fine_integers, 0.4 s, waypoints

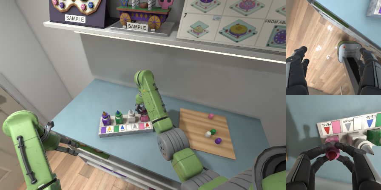R 579 -102 137, 1 0 -100, 19 98 0, 6, tips 19 -11 144, 18 11 145, -18 14 145, -18 -17 146. L 395 335 150, 0 0 -100, 0 -100 0, 126, tips 18 74 147, 18 -74 147, -18 -74 147, -18 74 147. Base. Head -10 45. Camera 113 -13 751, 70 -12 -71, -17 -99 0
57855,-10211,13681,3045,31212,-35,573,1944,-1099,14403,1842,1074,14457,-1842,1371,14483,-1842,-1660,14573,39539,33455,14965,-31412,3,21,12610,1840,7399,14658,1842,-7408,14654,-1842,-7408,14654,-1842,7406,14654,0,0,0,-1734,7844

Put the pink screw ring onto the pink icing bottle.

58020,-10233,13583,15602,27224,-110,0,1804,-630,14195,1842,125,14062,-1742,44,13941,-1842,-188,14019,39560,33427,14966,-31412,11,12,12610,1840,7400,14658,1842,-7408,14653,-1842,-7408,14653,-1842,7407,14654,-4,0,-2,-1731,7845
